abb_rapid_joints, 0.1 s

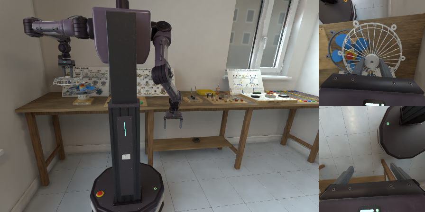R joints -44 -7 28 99 -25 -53 -5, 119 -336 642, 0 0 -100, 0 100 0, 110. L joints 91 77 -97 91 -84 0 94, 439 466 977, 0 1 -100, 18 98 1, 43. Torso joints 791. Base. Camera -990 -48 1184, 94 -15 -31, -15 -99 3
T_ROB_R: MoveAbsJ [-44.4,-7.5,28.1,98.9,-24.6,-53.4,-5.3], vmax, fine, tool0;
T_ROB_R: g_MoveTo 110.0;
T_ROB_L: MoveAbsJ [91.4,77.0,-97.3,91.2,-84.0,-0.3,94.0], vmax, fine, tool0;
T_ROB_L: g_MoveTo 43.4;
Set_torso [791.1];
Set_base [0.0,0.0,0.0];

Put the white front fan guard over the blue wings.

T_ROB_R: MoveAbsJ [-44.5,-7.4,28.1,99.0,-24.7,-53.4,-5.1], vmax, fine, tool0;
T_ROB_L: MoveAbsJ [97.7,73.3,-105.2,99.0,-81.7,0.9,111.5], vmax, fine, tool0;
T_ROB_L: g_MoveTo 33.7;
Set_base [0.0,-0.2,0.0];
